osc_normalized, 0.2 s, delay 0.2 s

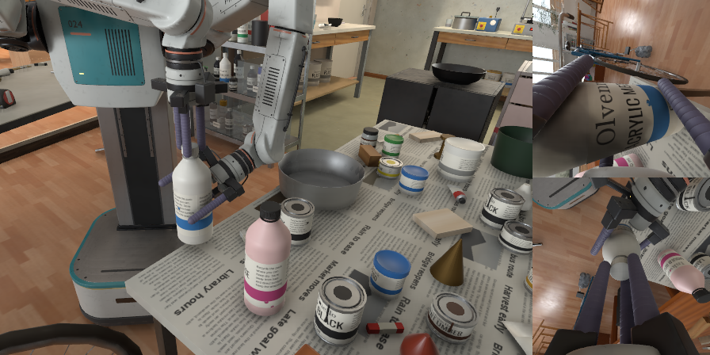R 500 250 881, 0 0 -100, -40 92 0, 32. L 498 221 741, 46 -80 -37, -59 3 -80, 107. Camera 1130 317 1157, -87 13 -48, 12 99 5

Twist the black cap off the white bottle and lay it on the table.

[-0.003, -0.002, 0.003, 0.000, 0.000, 0.000, 1.00, 0.000, 0.000, 0.000, 0.000, 0.000, 0.000, -0.69]
